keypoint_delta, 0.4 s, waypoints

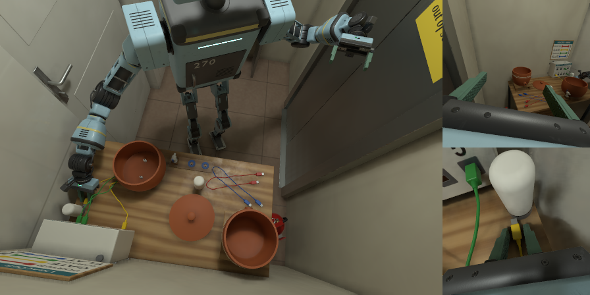R -546 1087 153, -13 77 -62, -98 0 21, 28. L 526 619 601, -40 7 -91, -89 19 41, 110. Base. Camera 1103, 7 93 37, 100 -7 0

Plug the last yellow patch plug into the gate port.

R500501500473500506528500494 L500500500
